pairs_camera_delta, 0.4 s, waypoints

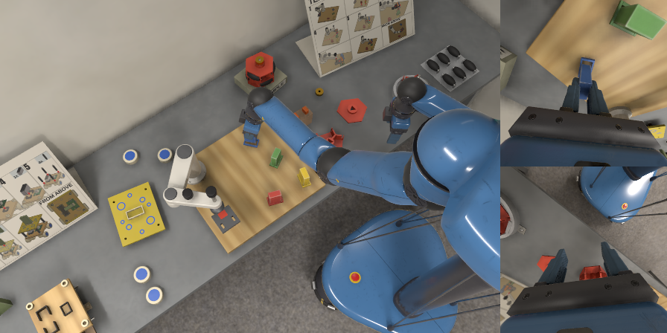R 451 -115 1412, 5 41 91, -12 91 -40, 64. L 0 -114 1489, -14 35 93, -26 89 -38, 19. Base. Camera 1400, -5 -41 -91

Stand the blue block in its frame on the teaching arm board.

R: position x=+0 y=+0 z=+0 | L: position x=+1 y=+6 z=+8 grip=-19 | base forward=+0 left=+0 turn_left=+0.0
